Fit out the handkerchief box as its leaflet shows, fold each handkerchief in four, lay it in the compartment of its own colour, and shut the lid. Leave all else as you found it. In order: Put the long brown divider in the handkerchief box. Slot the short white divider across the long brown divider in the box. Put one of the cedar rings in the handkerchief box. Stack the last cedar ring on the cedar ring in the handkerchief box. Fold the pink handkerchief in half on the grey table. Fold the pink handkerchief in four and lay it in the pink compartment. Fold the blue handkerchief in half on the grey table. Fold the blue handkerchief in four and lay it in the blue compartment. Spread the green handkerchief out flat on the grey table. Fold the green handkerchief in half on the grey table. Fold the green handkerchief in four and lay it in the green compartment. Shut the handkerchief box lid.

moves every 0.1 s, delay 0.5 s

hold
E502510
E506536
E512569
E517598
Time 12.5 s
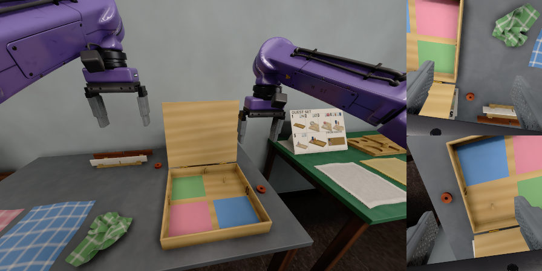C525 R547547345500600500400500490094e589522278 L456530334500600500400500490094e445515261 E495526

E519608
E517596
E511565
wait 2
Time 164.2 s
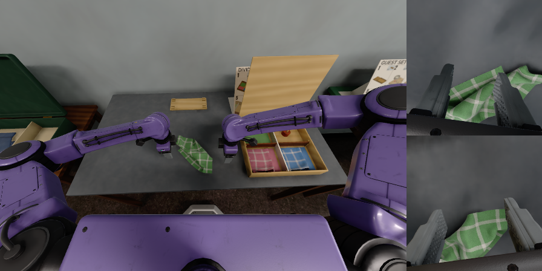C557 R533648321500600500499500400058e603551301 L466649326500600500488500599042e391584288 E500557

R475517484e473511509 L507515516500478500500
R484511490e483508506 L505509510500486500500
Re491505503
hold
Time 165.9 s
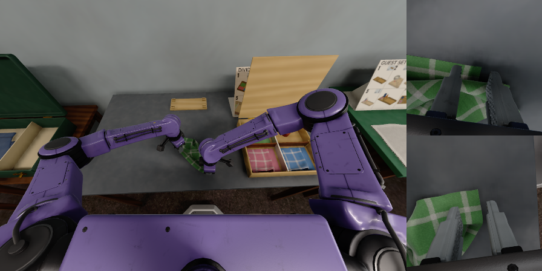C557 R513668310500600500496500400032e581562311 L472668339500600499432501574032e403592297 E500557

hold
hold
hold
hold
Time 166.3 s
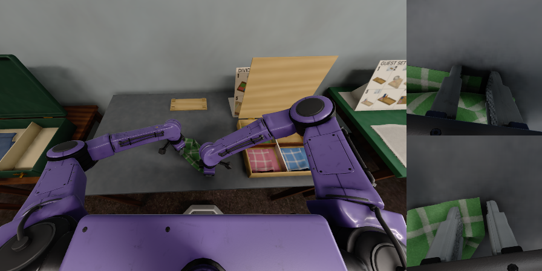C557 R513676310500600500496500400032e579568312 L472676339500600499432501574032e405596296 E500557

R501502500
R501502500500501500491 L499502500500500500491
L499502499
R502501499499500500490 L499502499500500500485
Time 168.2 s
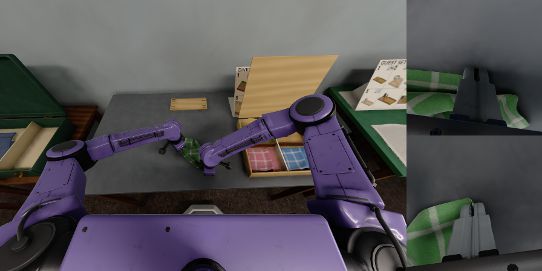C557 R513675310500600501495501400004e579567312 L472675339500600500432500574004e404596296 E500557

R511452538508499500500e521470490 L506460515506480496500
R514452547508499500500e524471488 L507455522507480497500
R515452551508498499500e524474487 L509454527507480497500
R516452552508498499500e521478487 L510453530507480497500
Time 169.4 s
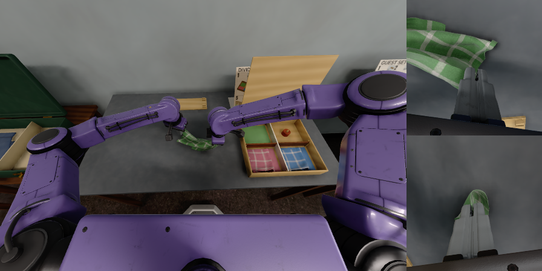C557 R522639338500598522499522402002e592547305 L478644354505598518405499531002e403584299 E500557

R515478549502500500500e498505503 L512470534503494500500
R516480549e495506505 L512473534502495500500
R515480549502500500500e492507506 L512475534502496500500
R516480549e490508507 L512476534502497500500
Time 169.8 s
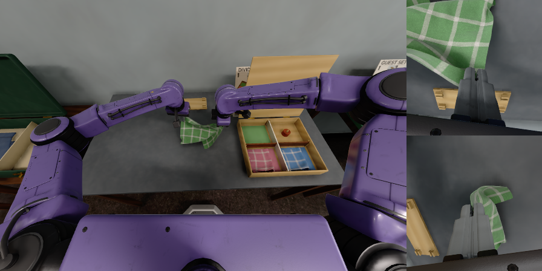C557 R527627355500596528500528404002e596544302 L481631365503597526401500511002e409578304 E500557

R514480548502500500500 L511478533502497500500
R513482543 L510480529502497500500
R511486535 L508483525
R507491522 L506489516
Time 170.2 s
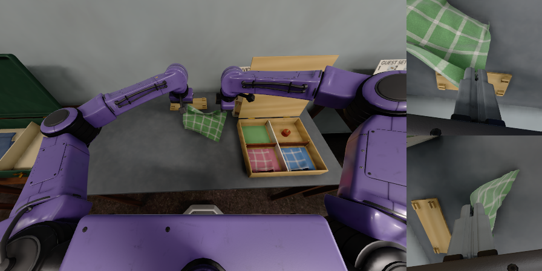C557 R532620370500596529500529404002e596546303 L485622375501596529400500504002e416574308 E500557

hold
R501498504501500500500
hold
hold
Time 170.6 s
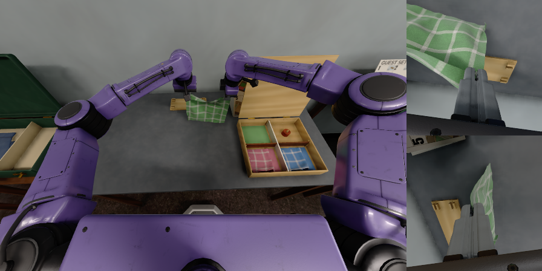C557 R536615384499595530500530405002e592548305 L488615385500595530400500501002e426570311 E500557

hold
L500500500
Le500504501
hold
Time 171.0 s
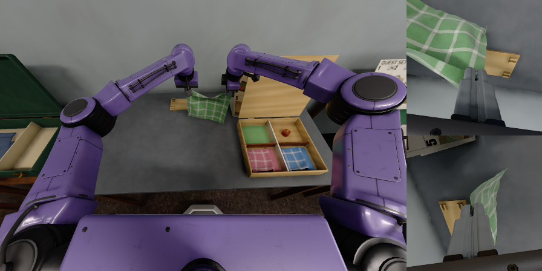C557 R538613388500595531500531405002e589549306 L490613389500595531400500500002e430569312 E500557

hold
hold
hold
hold
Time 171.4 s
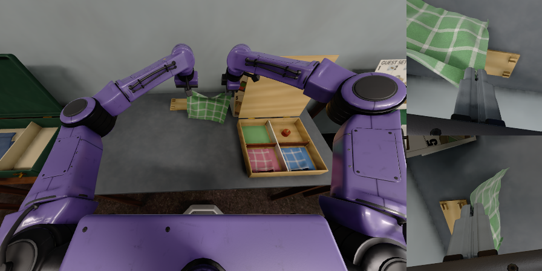C557 R538613389500595531500531405002e590549306 L490613389500595531400500500002e430569312 E500557

hold
hold
hold
R501505491 L499505491
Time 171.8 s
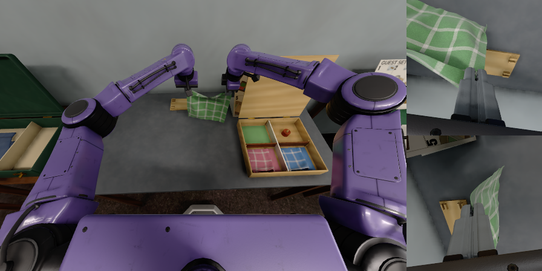C557 R538613389500595531500531405002e590549306 L489613389500595531400500500002e431570312 E500557

R502511482 L499510482
R503517470 L498517470
R502520462e524497489 L498521462e473509491
R502522455499500500500e526498488 L498524455499499500500e471511491
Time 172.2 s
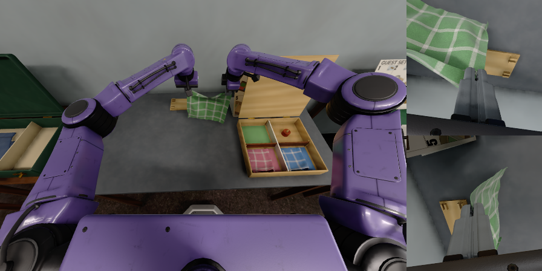C557 R538613389500595531500531405002e590549306 L490613389500595531400500500002e431570312 E500557

R502525450e525499488 L499525450498499500500e472511490
R501527448498500500500e523499488 L500527448497500500500e474510490
R501529447498500500500e520500489 L500529446497500500500e477510490
R501532446497500500500e517502491 L500532446497500500500e479511490
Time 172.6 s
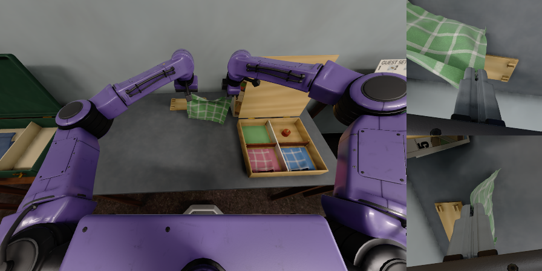C557 R538616383500595531500531405002e593548305 L489616383500595531400500500002e427570311 E500557

R501534446e515503492 L500535446e481512490
R500536446497500500500e513505494 L500537446497500500500e484513490
R501537446e511507496 L501538446e486515492
R500538447497500500500e508509498 L501538447497500500500e488516491
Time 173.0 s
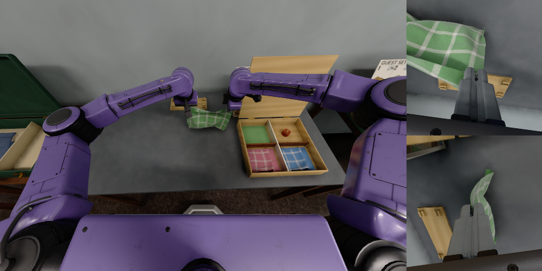C557 R539624368499595531500531405002e601547301 L489624368500595530400500500002e418573308 E500557

R501539448e506511499 L501539448e490517491
R500540450e503513502 L500540450e492518492
R500541452e501516504 L500541452e494520492
R500542454e499519506 L500542454e496521492
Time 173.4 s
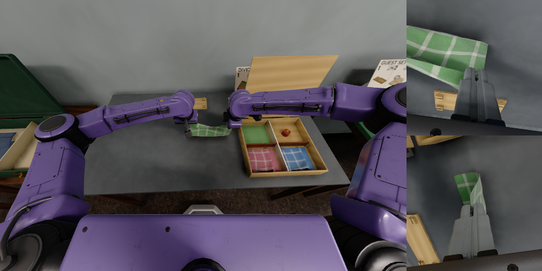C557 R539634352500596528500528404002e606548298 L489634352500596528400500500002e411577305 E500557

R500543455e498522507 L500542456499500500500e498522492
R500540458 L501541459e499522493
R501538461 L501538461e500521493
R501533466 L501534465e501521493
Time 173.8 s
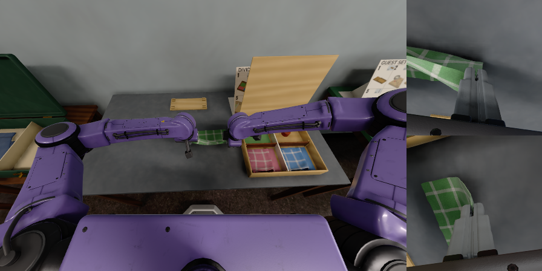C557 R539647336500596526500526404002e608551298 L489646336500596526400500500002e408582303 E500557

R501529469 L500529468
R500526472 L500526472
R500522475500499500510 L500522475500500500510
R500516482500500500509 L500516482500500500509
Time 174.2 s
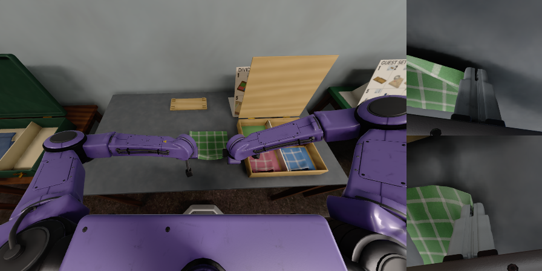C557 R539660322500597526500526403002e607557300 L489660322500597526400500500002e407589300 E500557

R500509489500500500510 L500509489500500500510
R500503495 L500503495
R500500496499500500500 L500500496
R500499492497500500500 L500499492497500500500
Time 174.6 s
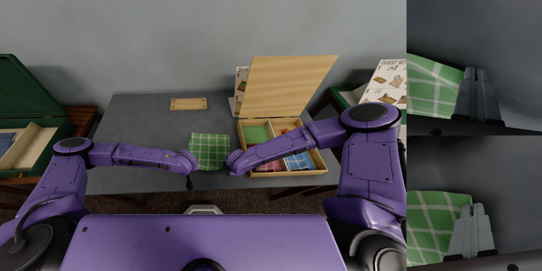C557 R539669312500597526500526403005e606564302 L489669312500597526400500500006e407595298 E500557

R500497487494500500500 L500497487495500500500
R500490485491500500500 L501490485491500500500
R500482486489500500500 L501482487489500500500e497491502
R500477491488500500500 L501477491488500500500e495488503
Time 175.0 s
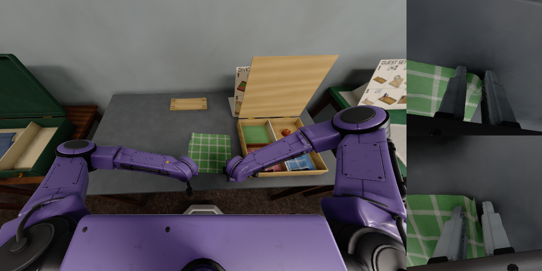C557 R539672308500597526500526403022e605568303 L489672309500597526400500500022e408597297 E500557

R500477494489500500500 L500478494489500500500e496489502
R500484497 L500484497492500500500
hold
hold
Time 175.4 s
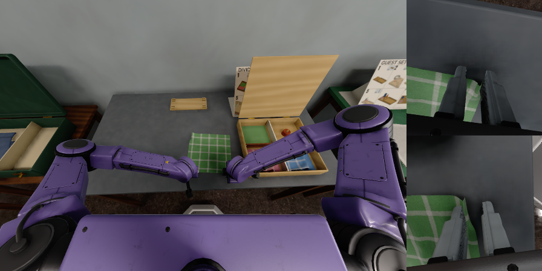C557 R539671305500598520500520402022e605566302 L489671305500598520400500500022e408597298 E500557

L500499500
hold
hold
R499496503499500500500 L499492506498500500500
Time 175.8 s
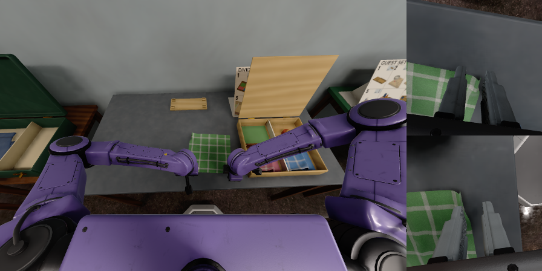C557 R539664303499600510500510400022e607560301 L489664303500600510400500500022e407593298 E500557

R499493506498500500500 L499484513496500500500
R500489509497500500500e504494496 L499475523494503500500
R500488511496499500500e504494496 L499473529493508500504
R500487515495499500500e504493496 L499479530494520500500
R500486520495499500503e502492497 L499487527496531501503
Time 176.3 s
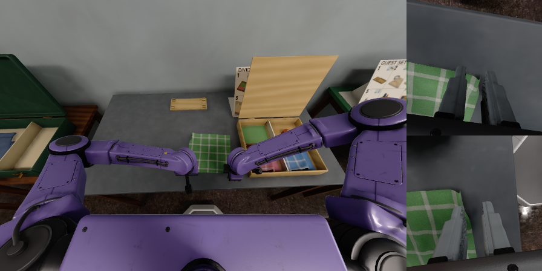C557 R539664303499600509500509400022e607560301 L489664303500600509400500500022e407593299 E500557

R500487524495500500500e501493498 L499495525498539500500
R500488527496500499506e499495500 L499500523500543500504
R500491530 L499502524500544500500
R500495533498500500504 L499504524500545500500e504508500
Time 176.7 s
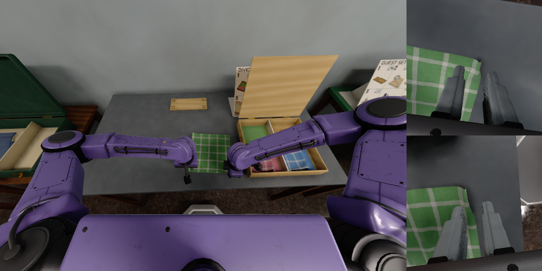C557 R539661305499600506500506400022e608558300 L489657310500600503400500504026e406589300 E500557

R500498534499500500500 L499503525500545500500e505508501
R501500534 L499504524500545500503e504509500
R501502532 L499504524501545500500e506508501
R501503530501500500504 L499503523501544500500e506507501
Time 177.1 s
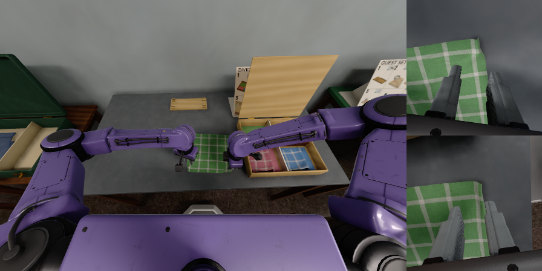C557 R539657313500600501501501400028e608556299 L488655317500600500410500543033e407588301 E500557

R500504526 L499503523501542500500e506506501
R500503522 L499503521500539500500e506506501
R500502518 L499503517500533500500e505505501
R501502515 L499502513500526500503
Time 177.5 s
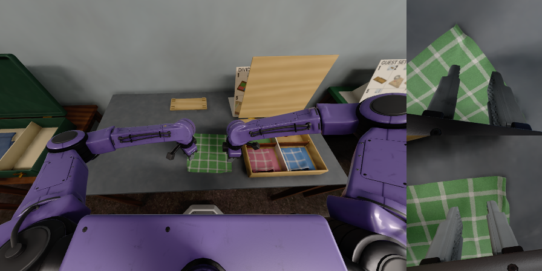C557 R539656323500600499501499400032e607556300 L488656325500600499440501580036e408590301 E500557

R501502511500500500500 L499501508500516500500
R500501506500500500503
L500500502501503500500
hold
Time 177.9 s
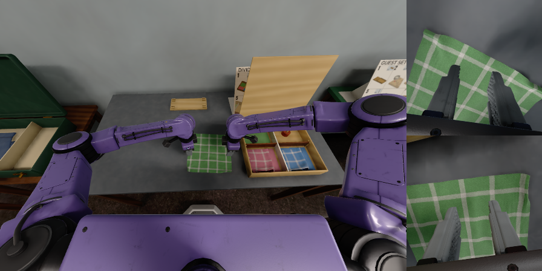C557 R539657331500600500501500400036e605558302 L488657332500600500481500598036e410592301 E500557

hold
L500500499500500500500
hold
L500500500
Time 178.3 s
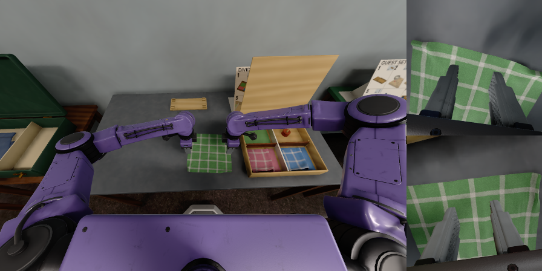C557 R540658335500600500501500400039e604559302 L488658335500600499499501600039e411593301 E500557

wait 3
R502509501500501500500 L502509503500501500500
R503519502500503500500 L504519506500503500500
R504531503500504500500 L505531510500505500500e513517500
R505538503500505500500 L506538512500506500500e515521499
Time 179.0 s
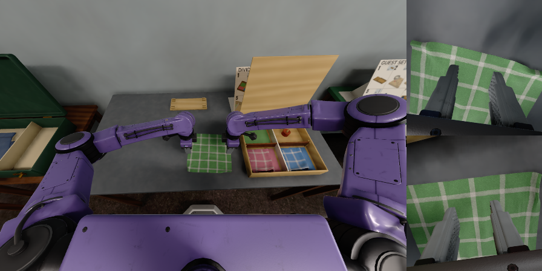C557 R540658335500600500500500400039e603559303 L488658335500600500499500600039e411593302 E500557

R504538502500504500500 L505538510e515521498
R503534501 L504535506e512517497
R501525501 L502526503e507512497
R500516500 L501517501
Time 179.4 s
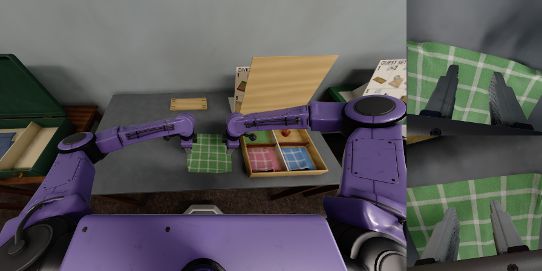C557 R540661335500600500499500400039e603560303 L488661336500600500501500600039e412593302 E500557

R500508500
L500503500
R500502500500500500497 L500502500500500500497
R500502500
